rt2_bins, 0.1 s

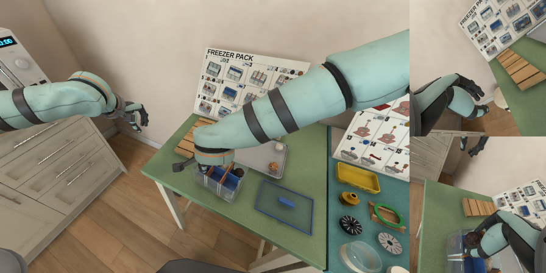R 415 86 90, -8 -3 -100, 93 37 -9, 19, tips 12 16 105, 13 58 106, 6 37 57. L 483 303 152, 1 0 -100, -100 1 -1, 18, tips 12 -24 105, 20 -54 105, 6 -55 105. Base. Camera 149 18 499, 67 15 -72, 19 -98 -2

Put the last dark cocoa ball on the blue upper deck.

0 128 128 134 128 128 128 184 128 126 128 128 130 128 128 128 128 128 128 128 128 128 128 199 128 128 128 128 128 128 128 128 128 128 128 128
